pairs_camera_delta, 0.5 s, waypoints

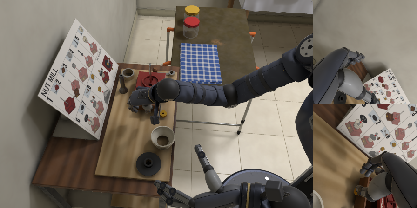R -58 22 1007, 5 39 92, -97 -21 14, 28, tips 15 25 125, 24 68 126, 6 68 126, -10 40 66, -22 39 60. L 51 140 569, -60 -58 56, 75 -65 13, 96, tips 15 12 123, 21 -106 124, 4 -106 125, -13 -107 122, -28 -104 102. Base. Camera 900, -1 -61 -80

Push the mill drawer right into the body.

R: position x=-2 y=+17 z=+29 rotation rx=+0.1 ry=-4.1 rz=-7.5 grip=+1 thumb thumb_x=+0 thumb_y=+1 thumb_z=-1 index index_x=+0 index_y=-1 index_z=-1 middle middle_x=+0 middle_y=+0 middle_z=-1 ring ring_x=+0 ring_y=+0 ring_z=-1 little little_x=+1 little_y=+0 little_z=+0 | L: position x=+0 y=+1 z=+0 rotation rx=-0.1 ry=-0.2 rz=+0.1 | base forward=+0 left=+0 turn_left=+0.1
